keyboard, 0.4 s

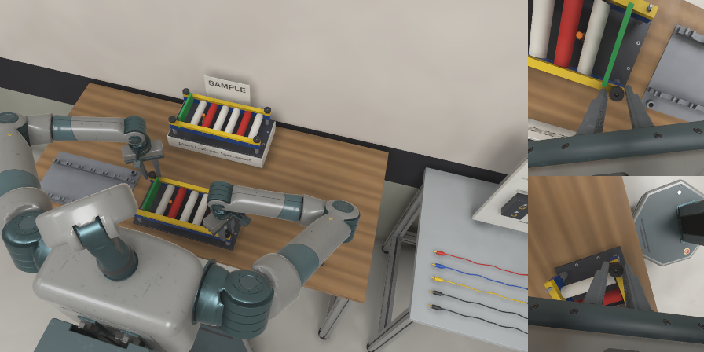R -109 1342 588, 0 100 0, -68 0 -73, 27. L -386 1342 817, 0 100 0, -98 0 -21, 34. Base. Camera 2235, 1 86 52, 100 -1 0

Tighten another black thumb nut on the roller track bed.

R> a1 s1 q23 z10 L> q47
